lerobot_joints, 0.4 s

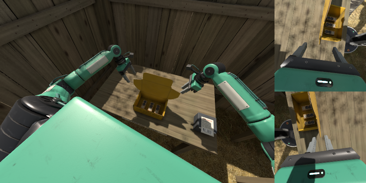R joints 61 21 -64 85 76 -85 -43, 624 -10 1033, -5 37 -93, 99 16 1, 30. L joints 27 52 -21 97 83 -89 -60, 567 354 1020, 7 -50 -86, -99 -14 1, 92. Torso joints 785. Base. Camera 121 39 1567, 51 30 -80, 51 -86 0
{"right_j1.pos": 60.7, "right_j2.pos": 21.2, "right_j3.pos": -63.6, "right_j4.pos": 85.4, "right_j5.pos": 75.7, "right_j6.pos": -84.5, "right_j7.pos": -43.4, "right_grip.pos": 27, "left_j1.pos": 26.5, "left_j2.pos": 51.5, "left_j3.pos": -20.8, "left_j4.pos": 97.3, "left_j5.pos": 83.4, "left_j6.pos": -89.0, "left_j7.pos": -59.5, "left_grip.pos": 84, "t1.pos": 784.9, "forward.pos": 0.0, "left.pos": 0.0, "turn_left.pos": 0.0}

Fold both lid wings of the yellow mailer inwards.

{"right_j1.pos": 60.7, "right_j2.pos": 21.2, "right_j3.pos": -63.6, "right_j4.pos": 85.4, "right_j5.pos": 75.7, "right_j6.pos": -84.6, "right_j7.pos": -43.4, "right_grip.pos": 27, "left_j1.pos": 26.0, "left_j2.pos": 50.5, "left_j3.pos": -21.6, "left_j4.pos": 96.6, "left_j5.pos": 82.1, "left_j6.pos": -87.6, "left_j7.pos": -60.0, "left_grip.pos": 84, "t1.pos": 784.9, "forward.pos": 0.0, "left.pos": 0.0, "turn_left.pos": 0.0}
